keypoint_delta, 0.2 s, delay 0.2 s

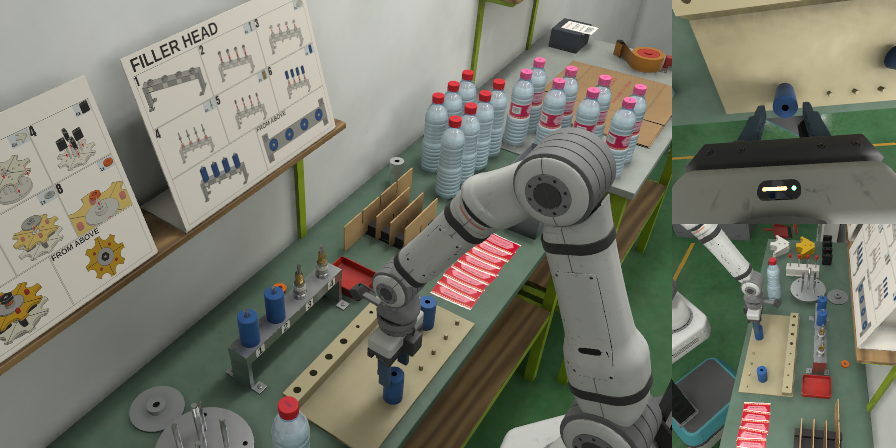R 97 991 800, 1 100 0, 60 0 80, 53. Base. Camera 1084, -1 63 78, 100 1 0

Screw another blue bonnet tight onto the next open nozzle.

R500533500500499501500499501 B500500500
